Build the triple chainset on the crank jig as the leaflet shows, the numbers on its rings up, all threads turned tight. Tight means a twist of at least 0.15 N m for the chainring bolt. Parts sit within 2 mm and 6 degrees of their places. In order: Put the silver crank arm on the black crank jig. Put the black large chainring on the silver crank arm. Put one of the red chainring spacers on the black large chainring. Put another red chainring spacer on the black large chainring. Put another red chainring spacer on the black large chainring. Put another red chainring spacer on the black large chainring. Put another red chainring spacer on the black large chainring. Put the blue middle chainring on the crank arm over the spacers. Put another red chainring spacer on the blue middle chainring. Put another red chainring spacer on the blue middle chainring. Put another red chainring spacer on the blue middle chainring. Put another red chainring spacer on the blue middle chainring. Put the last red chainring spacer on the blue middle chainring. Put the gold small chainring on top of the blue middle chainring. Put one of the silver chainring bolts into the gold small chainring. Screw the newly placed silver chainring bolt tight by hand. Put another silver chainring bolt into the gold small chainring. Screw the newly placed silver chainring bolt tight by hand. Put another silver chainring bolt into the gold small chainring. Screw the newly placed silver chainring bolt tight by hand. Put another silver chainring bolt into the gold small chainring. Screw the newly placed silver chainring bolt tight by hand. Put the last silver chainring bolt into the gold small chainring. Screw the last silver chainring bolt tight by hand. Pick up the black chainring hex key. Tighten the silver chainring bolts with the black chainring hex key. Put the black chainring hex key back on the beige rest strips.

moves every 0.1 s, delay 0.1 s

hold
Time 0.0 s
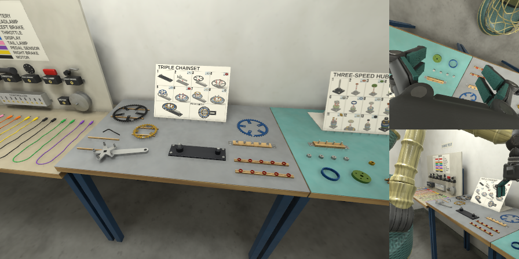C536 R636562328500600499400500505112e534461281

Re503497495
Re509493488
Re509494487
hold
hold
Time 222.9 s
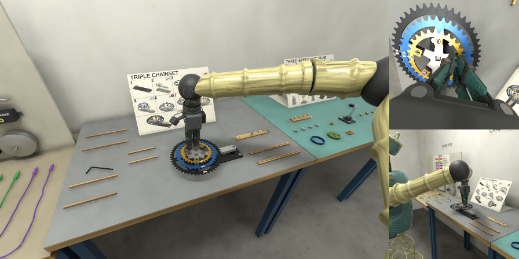C536 R496612381500600500476500597008e608533341

R500500501500488500510
R499499502500474500506e500507503
R498499503500461499500e500512505
R497499504500453499500e499514506
R496500503499449500500e499515506
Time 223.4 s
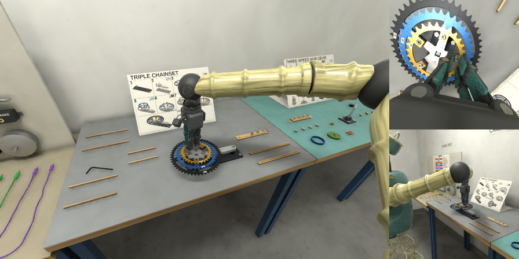C536 R496612382500600500444500583014e608536342

R495499502499447500500e498514506
R495499501500447500500e498513505
R495500501500448500500e498512505
R495500500500447500500e498513505
R495500499500447500500e497513505
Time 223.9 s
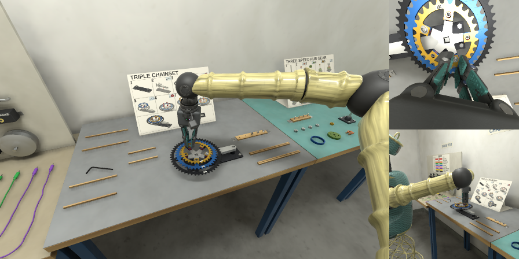C536 R493611383500600500400500500014e608544345

R496500498500448499500e498511504
R497500497500448499500e499509503
R496500496500448500500e499510503
R497501495500448500500e499511503
R498500495500447500500e501511502
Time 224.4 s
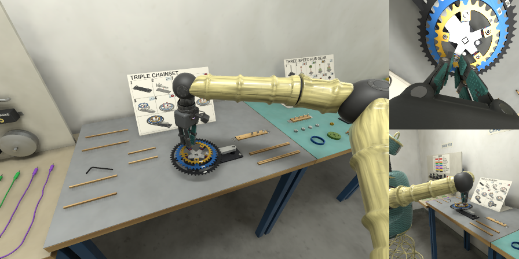C536 R491611382500600500445500416014e607550347

R499499496500447500500e501511502
R500500495499447499500e501510502
R501501495499447499500e502509501
R502500495500447500500e503508500
R503500496500449500500e504509500
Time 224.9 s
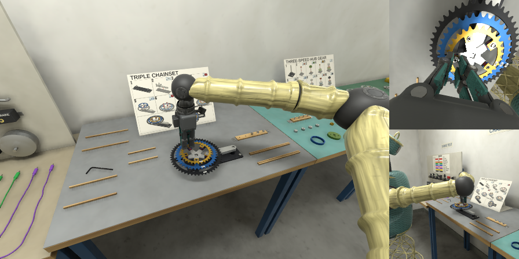C536 R491611380500600500541500409014e607555348

R503500497500450500500e504509500
R503501498499449500500e503509500
R504500498499450500500e502508500
R504500499500450500500e505508499
R504500500500450500500e502508500
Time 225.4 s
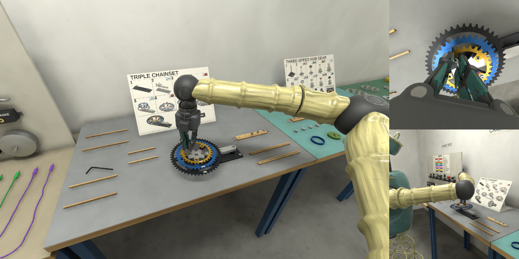C536 R493611378500600500598500481014e610560348

R504500501500450499500e503508500
R504500501500455499496e502507500
R503501501500463500500e501506500
R502501501500475500500
R501501501500489500500
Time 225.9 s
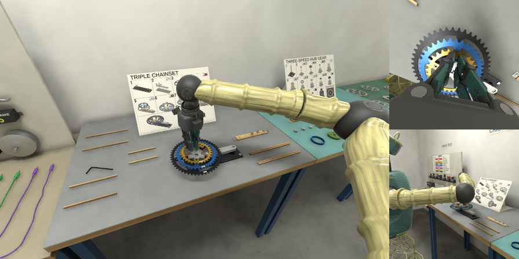C536 R495612379500600500579500562010e611564348

R499501499500504500490
R498501499500519500500e500499500
R497501498500532500500
R496501498500543500500e497496501
R495501499500550500500e497495501
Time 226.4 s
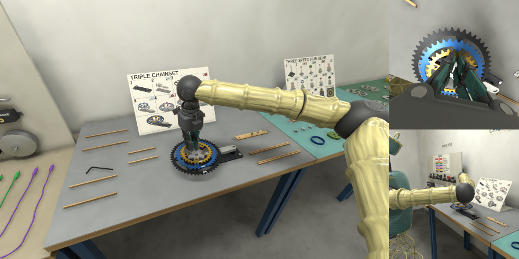C536 R495612378500600500588500548008e611563347

R495501500500551500500e496494501
R495501500500551500500e496494501
R496501501501551500500e498493500
R496501502501551500500e497491500
R496501503500551501500e497492500
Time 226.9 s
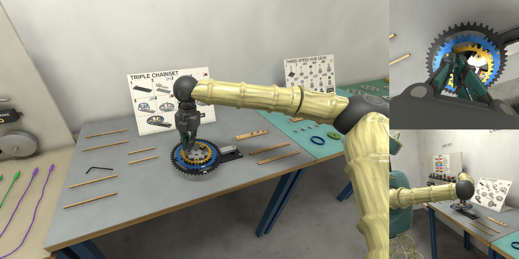C536 R492612378500600500590500457008e609559348

R497501504500552501500e497492500
R498501504500552500500e497492500
R499501505500552500500e498491499
R500501505501553500500e498491499
R501501505501554500500e500491498
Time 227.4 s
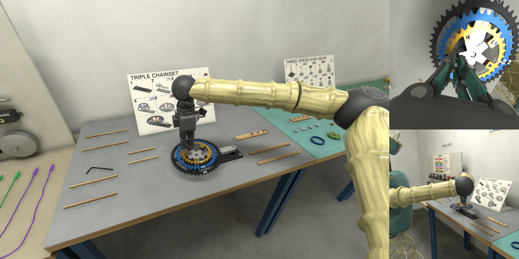C536 R491612380500600499515500401008e607555348

R502501505501554500500e500491498
R503501504500553500500e499491498
R504501504500553500500e501490497
R504501503500554500500e502489496
R505501502501554500500e502489496
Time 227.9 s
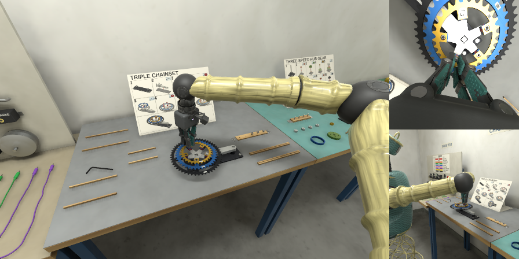C536 R491612383500600500432500427008e607550347

R505501501501553500500e502489496
R505501500500552500500e502489496
R505501499500551500500e503488495
R505501498500551500500e501487495
R504501497500551499500e502487495
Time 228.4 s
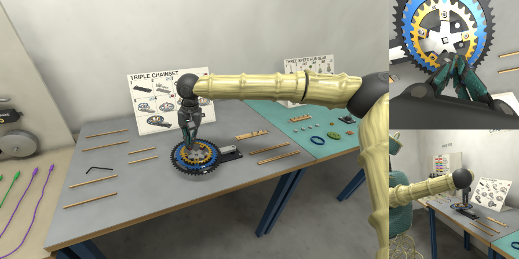C536 R494612383499600500404499528008e608543344

R503501497500551499500e500487496
R503501496500551500500e500486495
R502501496500545500500e500487495
R501500497500537500500e499489496
R501500498500523499500
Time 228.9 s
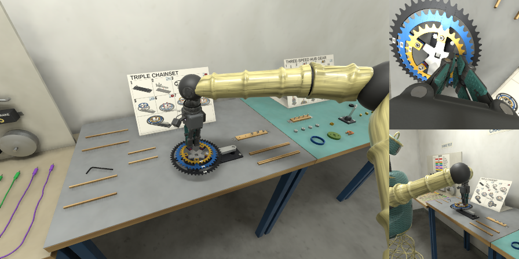C536 R496612382499600500465500594008e609536342

R500500499500510500500
hold
R500500500500500500500
R500501500500500499510
R500500501500492499506
